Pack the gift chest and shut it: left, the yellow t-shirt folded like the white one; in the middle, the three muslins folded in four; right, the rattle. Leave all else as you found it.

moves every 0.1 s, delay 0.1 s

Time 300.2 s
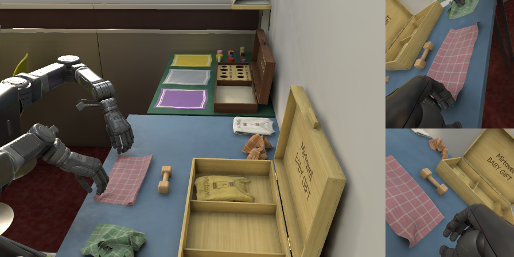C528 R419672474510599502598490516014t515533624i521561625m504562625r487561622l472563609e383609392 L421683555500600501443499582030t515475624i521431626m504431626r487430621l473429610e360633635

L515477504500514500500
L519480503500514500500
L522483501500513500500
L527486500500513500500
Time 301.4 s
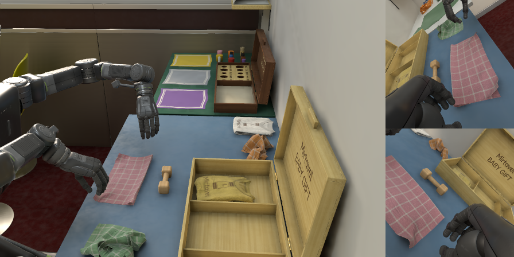C528 R418672474510599502598490516014t515533624i521561625m504562625r487561622l472563609e383609392 L447671557500600500481500598030t515475624i521431626m504431626r487430621l473429610e383633624

hold
B500504500
B500514500
B501529499
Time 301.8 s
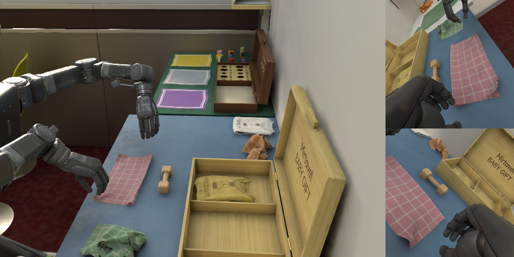C528 R419672475510599502598490516014t515533624i521561625m504562625r487561622l472563609e383609392 L447671557500600501481499598030t515475624i521431626m504431626r487430621l473429610e383633625

L499500504 B501542499
B501550499
B501551500
B501547500
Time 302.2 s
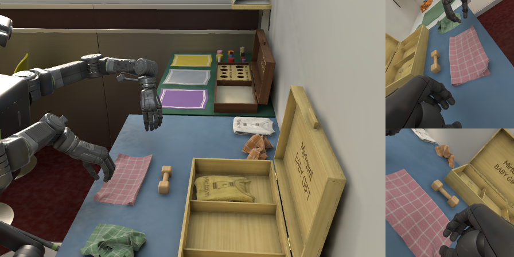C528 R421672496510599502598490516014t515533624i521561625m504562625r487561622l472563609e385609414 L449671579499600500481500598030t515475624i521431626m504431626r487430621l473429610e385633646

B501538499
B501524499
hold
hold
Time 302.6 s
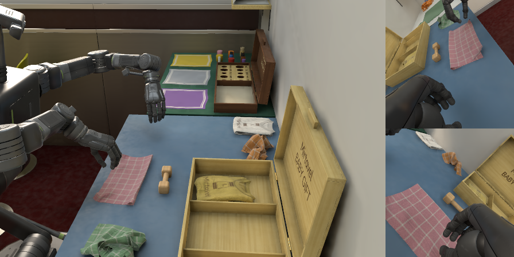C528 R423672508510599502598490515014t515533624i521561625m504562625r487561622l472563609e385609424 L451671590500600500482500598030t515475624i521431626m504431626r487430621l473429610e388633657

hold
hold
hold
hold
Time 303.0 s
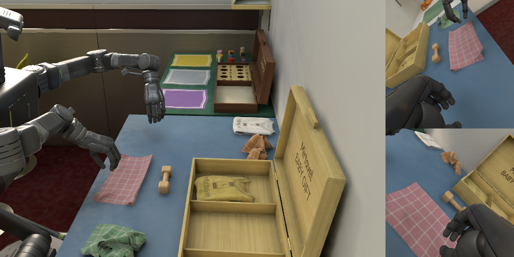C528 R422672506510599502598490516014t515533624i521561625m504562625r487561622l472563609e386609424 L451671589500600500482500598030t515475624i521431626m504431626r487430621l473429610e387633657

hold
hold
R499499499t500499500i500501500r500501500l501502500 Li500502500m500501500
R499499503500502500500t500493500i500507500m500506500r500507500l501507500 L501499498500502500500t500497499i500503499r500502500l500502500
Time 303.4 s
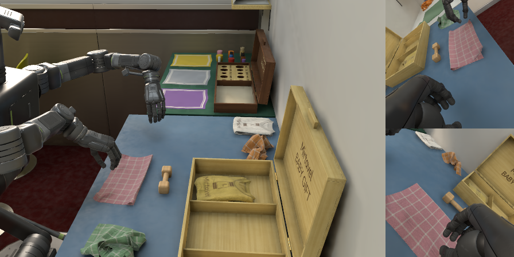C528 R422672507510599502598490515014t515533624i521561625m504562625r487561622l472563609e386609424 L451671589500600500482500598030t515475624i521431626m504431626r487430621l473429610e387633657

R500499507500504501500t500492500i500508500m500508500r500508500l500508500 L504499496500504500500t501491498i500506499m500503499
R501499512500507502500l500506500 L507499494500506500500t500498500i500502500m500501500
R501500516500510502500 L509499492500508500500t500494499i500504499m500502499
R501500520500513502500r500501500 L511499488500510500500t499503501i500498500m500500501
